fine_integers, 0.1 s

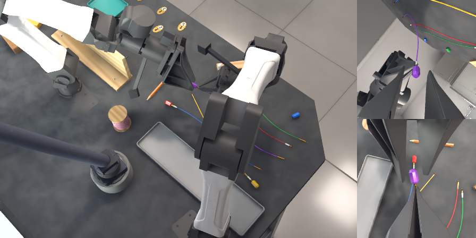R 296 -19 124, -34 51 -79, 84 54 -2, 2. L 279 11 127, 48 -78 -40, 63 62 -46, 36. Camera -44 -473 1073, 22 40 -89, 77 -64 -9
29626,-1886,12397,-12141,-22075,-4014,207,27887,1089,12715,5154,20630,-9726,3556

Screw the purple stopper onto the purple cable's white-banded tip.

29635,-1892,12403,-12145,-22068,-4017,0,27766,1043,12692,617,22248,-12140,3556
